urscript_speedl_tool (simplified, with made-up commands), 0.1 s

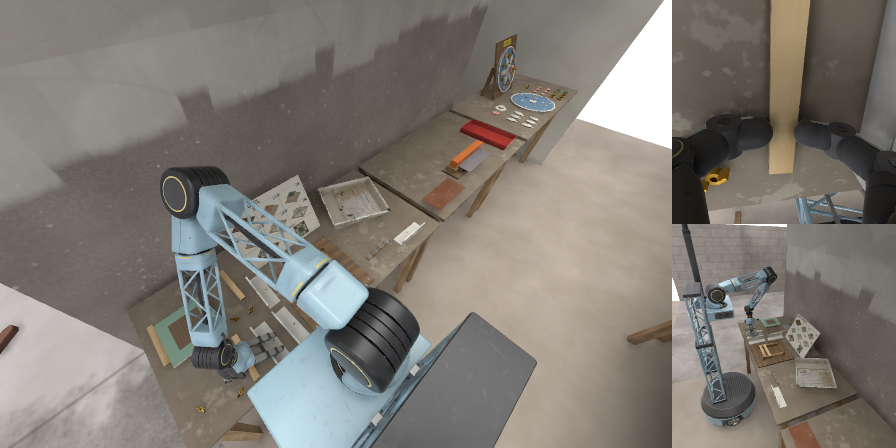R -319 1071 213, 11 99 9, 77 -14 62, 16, tips 0 -21 159, 30 124 157, 0 18 161, -30 122 159. Base. Head -43 50. Camera 1081, 0 77 64, 100 0 0

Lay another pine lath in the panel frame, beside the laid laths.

speedl(in_tool([0.000, 0.000, 0.000, 0.00, 0.00, 0.00]), a=5)
rq_move(253)
set_thumb([0.000, 0.027, -0.009])
set_index([0.000, -0.036, 0.031])
set_middle([0.000, -0.041, -0.022])
set_ring([0.000, -0.036, 0.031])
set_base([0.000, 0.000, 0.00])
set_head([0.00, 0.00])
